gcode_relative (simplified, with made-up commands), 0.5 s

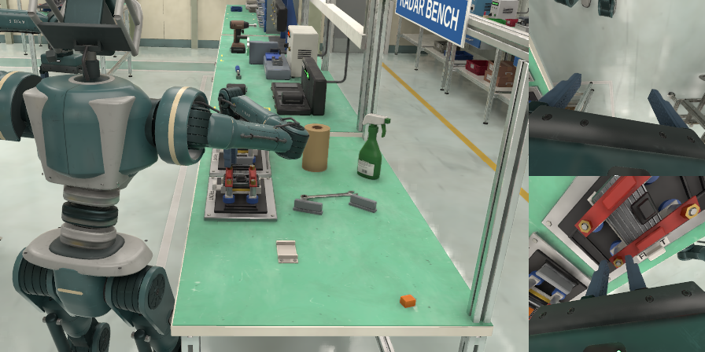R 478 -202 954, 1 0 -100, -98 18 -1, 28. L 328 256 1162, 0 0 -100, 0 100 0, 110. Base. Camera -1142 -662 1619, 90 19 -39, 22 -97 3

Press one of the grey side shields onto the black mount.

T1 G91 G1 X-8.0 Y-27.0 Z48.5 A-0.4 B0.0 C0.9 S27.6
